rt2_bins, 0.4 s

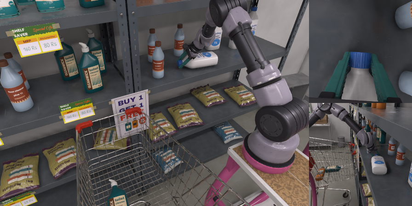R 175 -826 1052, 34 -48 -81, -16 -87 46, 37. Camera 841 208 1681, -34 -72 -61, -90 44 -2

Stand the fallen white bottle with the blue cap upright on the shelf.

0 118 127 182 107 95 108 168
